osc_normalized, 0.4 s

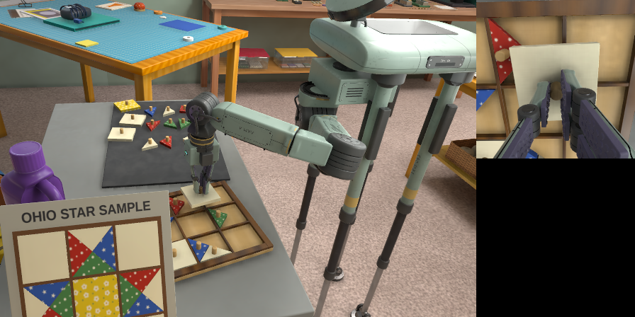R 632 154 92, 1 0 -100, -99 -17 -1, 10. Base. Camera 798 1024 750, -25 -81 -53, -96 25 7

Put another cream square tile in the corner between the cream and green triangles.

[-0.317, 0.514, -0.022, 0.006, -0.003, -0.030, 1.00, 0.000, 0.000, 0.000]
